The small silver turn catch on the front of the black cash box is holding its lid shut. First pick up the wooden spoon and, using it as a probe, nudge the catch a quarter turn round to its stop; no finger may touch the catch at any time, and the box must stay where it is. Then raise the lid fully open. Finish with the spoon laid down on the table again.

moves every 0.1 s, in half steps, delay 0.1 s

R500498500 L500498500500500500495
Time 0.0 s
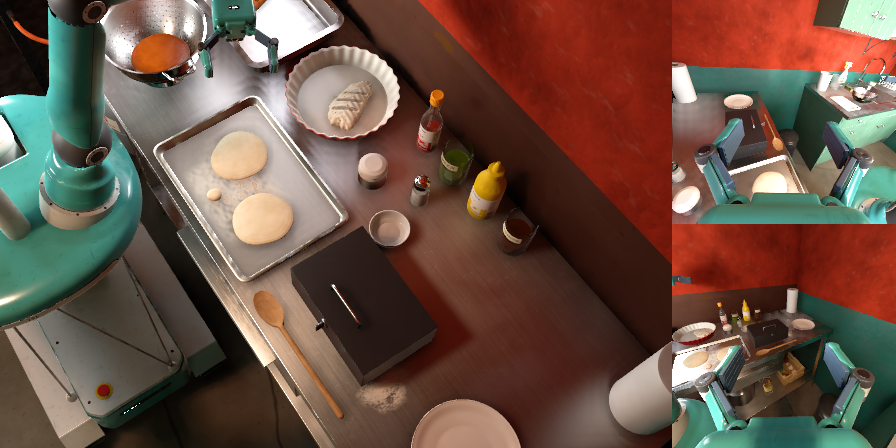C563 R369752340599510504504494400096e264721387 L462749444517513402402489481096e401717455

L502502494500498502500
L504510482500496502489
L508524462500492504500
L514538442500490508495
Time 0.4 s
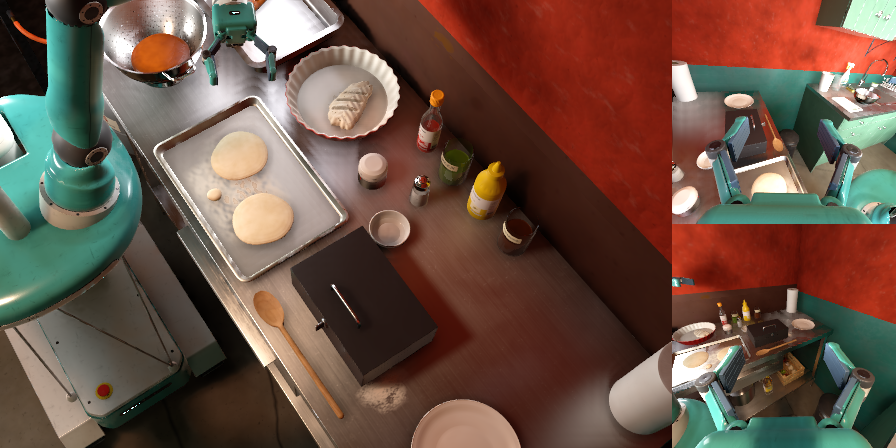C563 R369752341599510504504494400096e264721387 L462751441519513403403487479085e400717455

L518548428502488510500
L520554420504488510494
L520558416506492510500
L520560414508494512494
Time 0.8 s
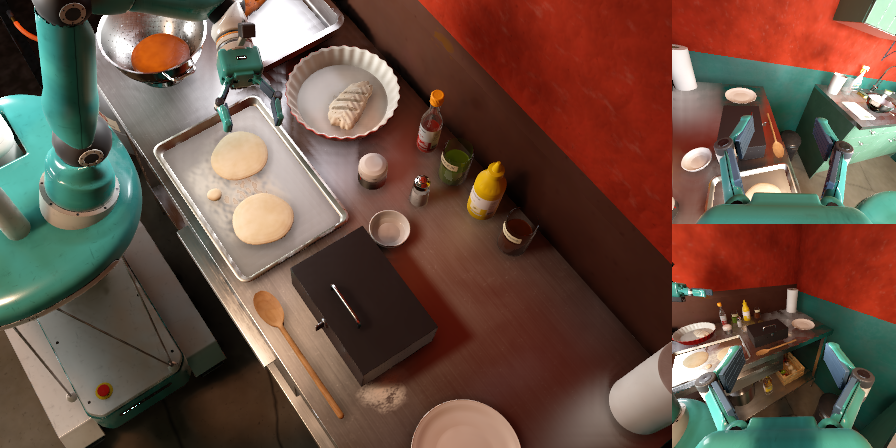C563 R369752340599510504504494400096e264721387 L467762424526516405406481472074e396716454

L522560414512496510500
L520558414514496508494
L520558414516496508500
L520560414518498506494
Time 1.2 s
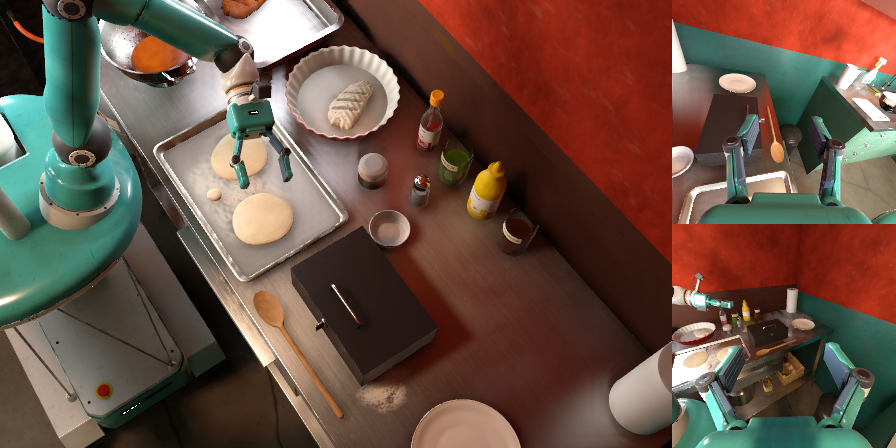C563 R369752340599510504504494400096e264721387 L472776405526525407408476468064e398717458

L520562416520498504500
L520560416522498504494
L520560414524498502500
L520560414526496500495
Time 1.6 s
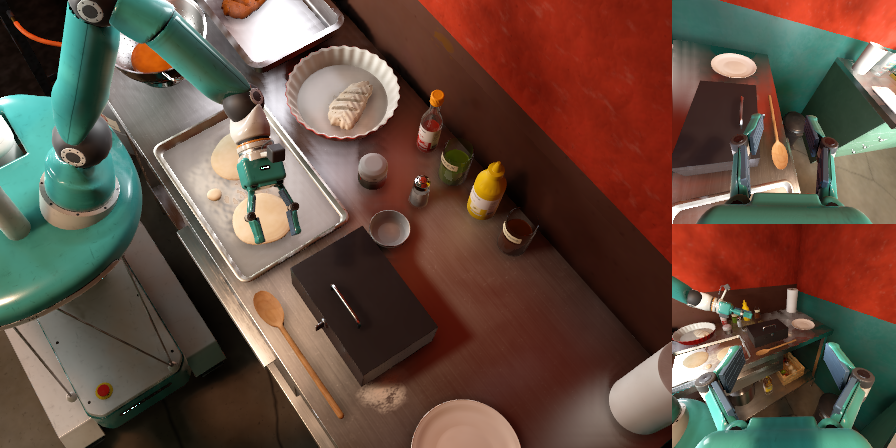C563 R369752340599510503504494400096e264721387 L476790386526540412410478463053e408719458

L522560416528496498500
L522560416528494496494
L522560414528492494500
L520560414530492494494
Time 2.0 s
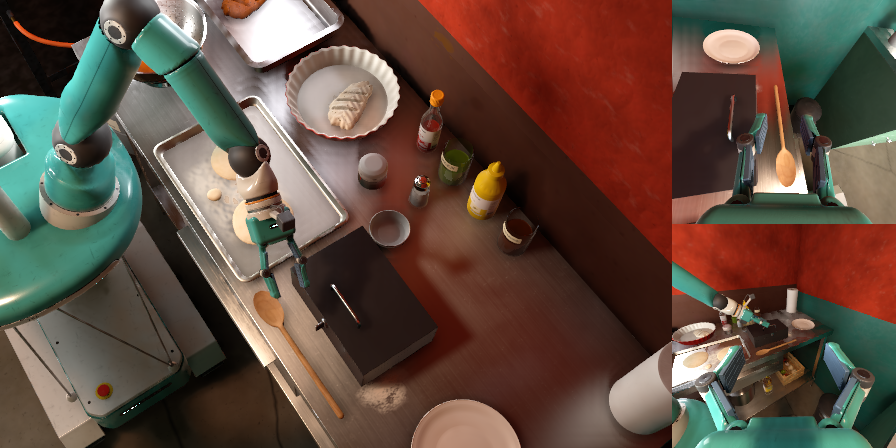C563 R369752340599510503504494400096e264721387 L481804367529557423411488457042e420724450

L522560416530492492500
L524558416530490488500
L522556420528488488500
L520550424526488488500
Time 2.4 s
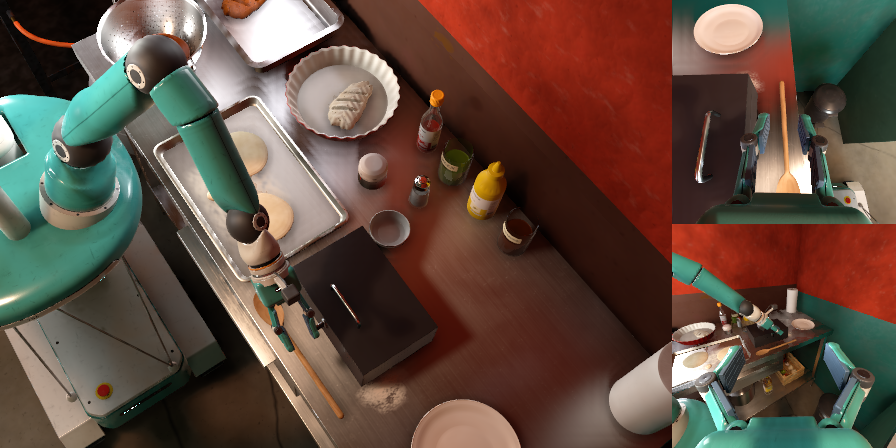C563 R369752340599510503504494400096e264721387 L486818349538571440413504450037e431731433

L516536440520490488500
L512522460514492492500
L508510480
L502502492502498498500
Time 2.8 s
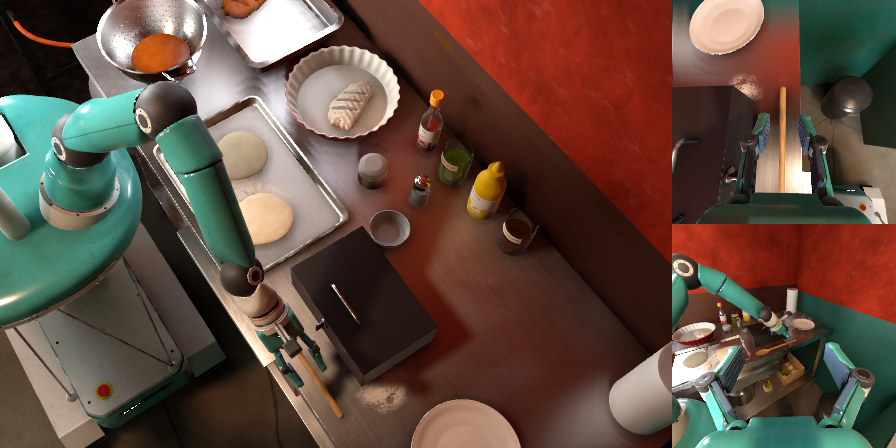C563 R369752340599510504504494400096e264721387 L489826338545576453417516446037e435738417

hold
hold
hold
hold
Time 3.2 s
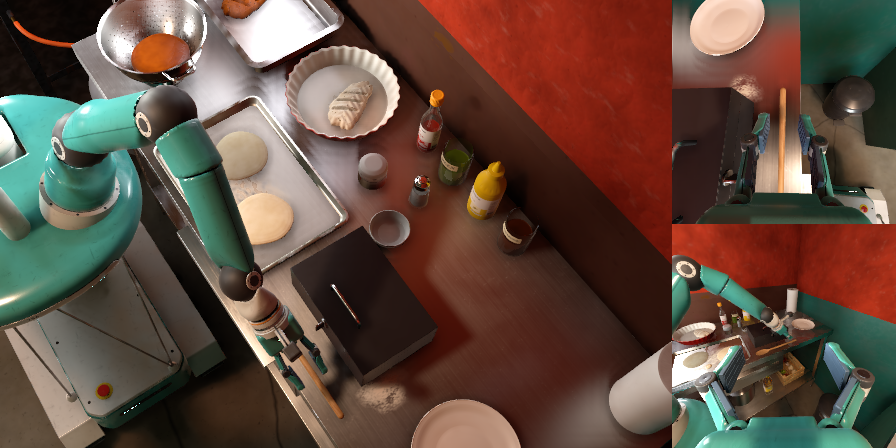C563 R369752340599510504504494400096e264721387 L489826337546576454418517446037e435739415

hold
L500496502
hold
L500496500
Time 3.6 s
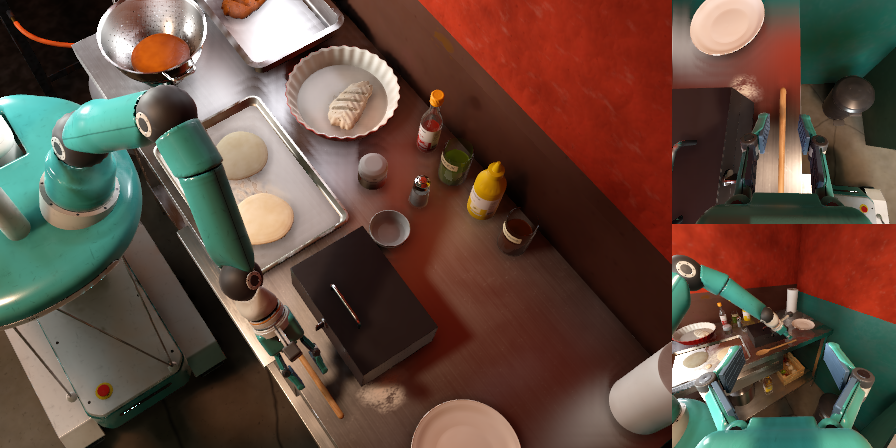C563 R369752340599510504504494400096e264721387 L489826337546576454418517446037e435739415

hold
hold
L504508498498500502495
L510522496496500504492
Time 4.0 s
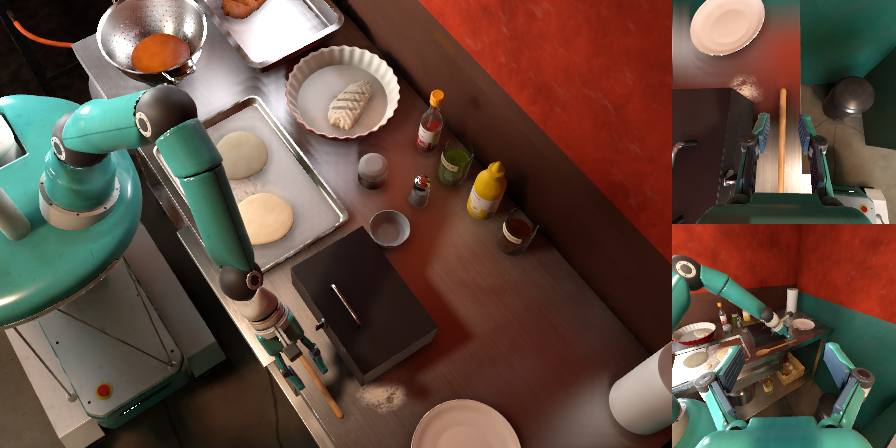C563 R369752340599510504504494400096e264721387 L489826337546576454418517446037e435739415

L518540494496500508500
L524550490494500510491
L522550490492498510500
L516540494492498510500
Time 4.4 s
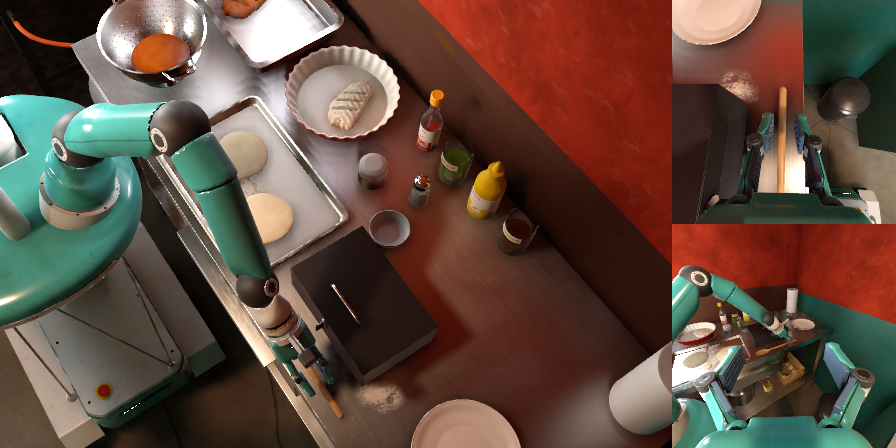C563 R369752340599510504504494400096e264721387 L493836335542577451417509445027e440745413

L512528498494500510500
L508522498494500508500
L506514500496500506500
L502508500
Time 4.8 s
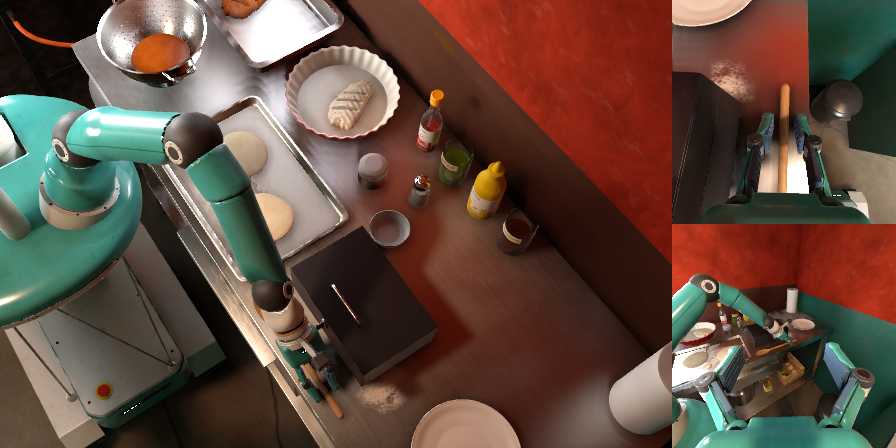C563 R369752340599510504504494400096e264721387 L496843335537577447417501444027e444751411

hold
L502504500500500500500
L502504500500500500497
L502504500500500500490
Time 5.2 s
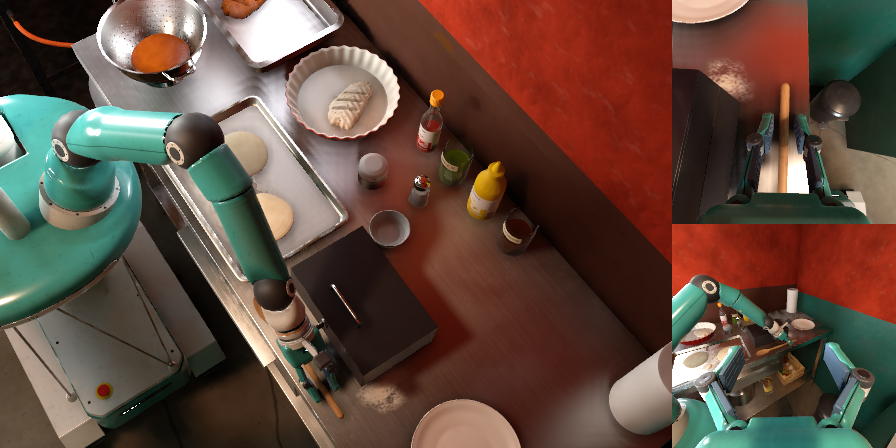C563 R368752341599510504504494400096e264721387 L496843335536576446417500444027e444752411

L502504500500500500490
L502504500502500500476
hold
hold
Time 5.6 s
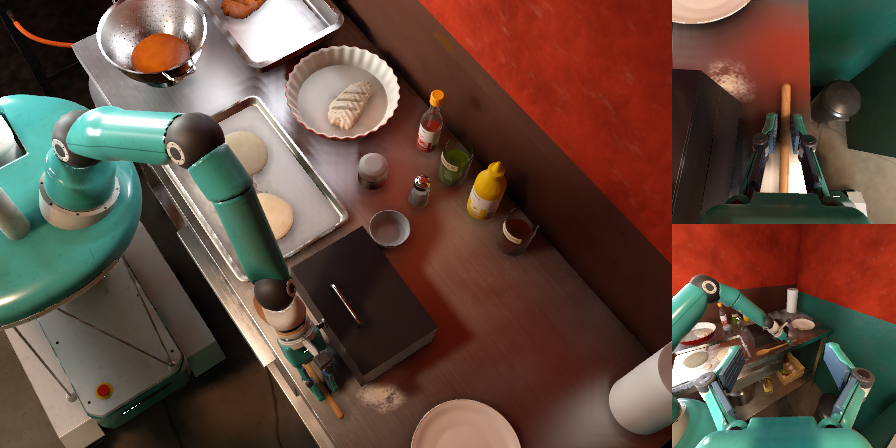C563 R368752341599510504504494400096e264721387 L496843335536576447417500444017e444752411

hold
hold
hold
hold
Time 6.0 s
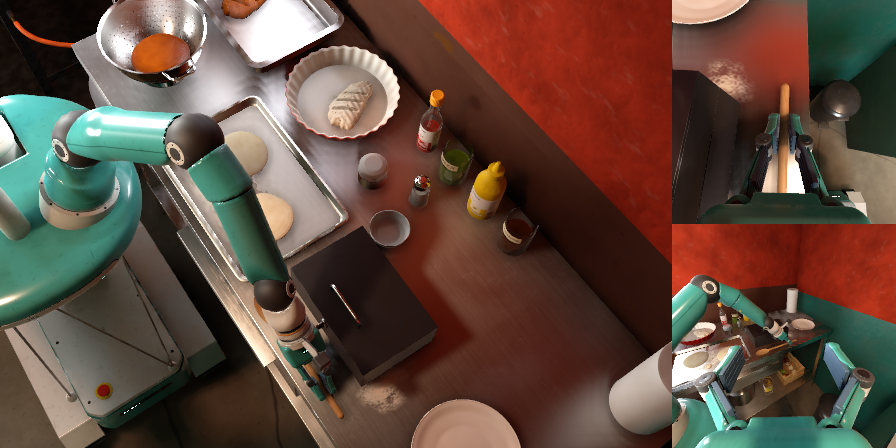C563 R368752340599510504504494400096e264721387 L496843334536576446417500444011e444752411

hold
L498496500504500498500
L496484500508500492500
L492464500514500484500
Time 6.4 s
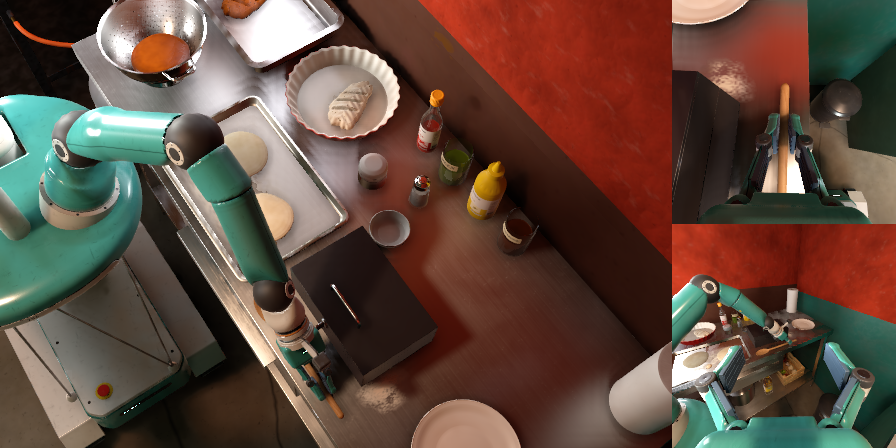C563 R369752340599510504504494400096e264721387 L496843335537577448417502444011e444752411

L488448504520500480500
L484444514526500486500
L480446526532500492500
L478450534536500498500
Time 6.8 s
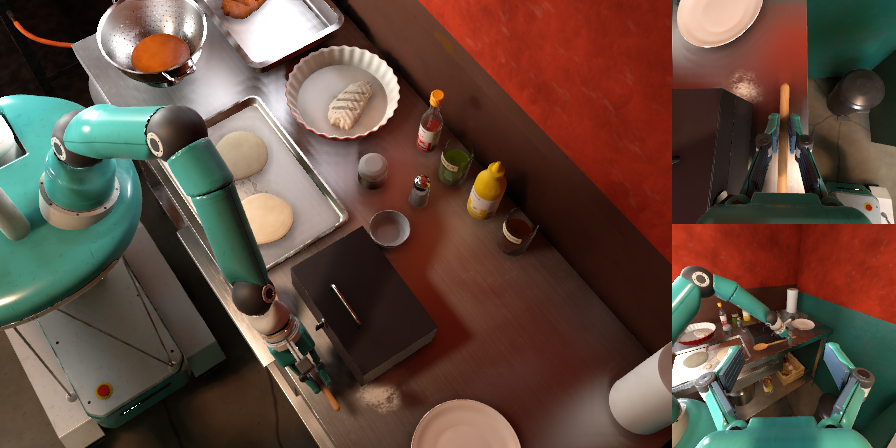C563 R369752340599510504504494400096e264721387 L493832336546580461418521446011e439745411

L476452538538500502500
L476450540538502504500
L478450542538502504500
L480456544538500504500
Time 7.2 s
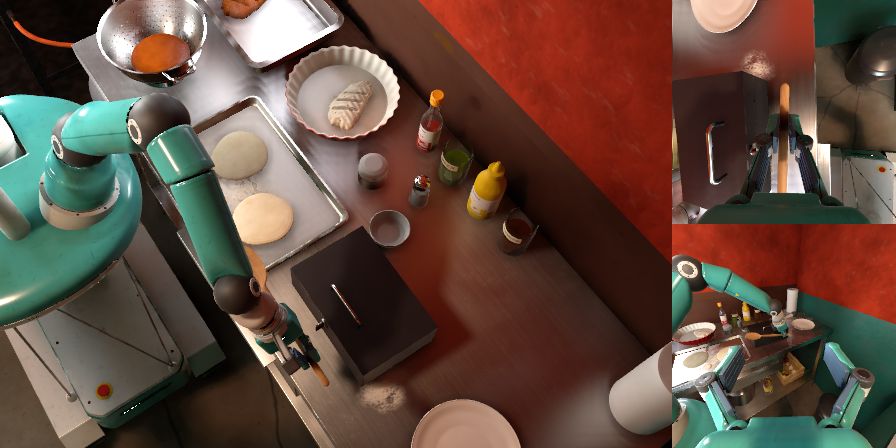C563 R369752340599510504504494400096e264721387 L488822345545588484417534455011e433739411

L482460544538500502500
L486468546538500502500
L490476550538500502500
L492480552538500502500
